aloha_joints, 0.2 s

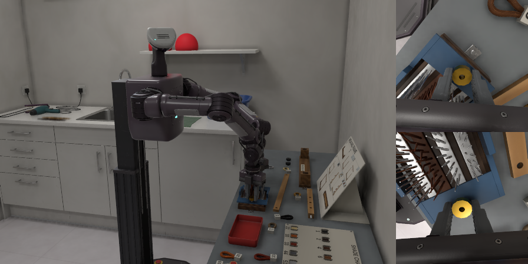R joints 93 -1 -129 77 -53 11 -80, 474 8 58, -1 0 -100, 94 -33 0, 29. L joints 70 38 -93 89 -74 -15 89, 474 172 60, 0 0 -100, 77 64 0, 28. Torso joints 758. Base. Camera 663 -1529 768, -26 93 -25, 96 27 -2
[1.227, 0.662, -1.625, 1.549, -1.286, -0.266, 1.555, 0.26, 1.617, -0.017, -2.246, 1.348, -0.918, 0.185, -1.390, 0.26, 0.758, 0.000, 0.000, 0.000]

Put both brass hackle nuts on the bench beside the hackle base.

[1.228, 0.665, -1.626, 1.552, -1.286, -0.267, 2.013, 0.00, 1.625, -0.017, -2.253, 1.355, -0.906, 0.187, -1.828, 0.00, 0.760, 0.000, 0.000, 0.000]
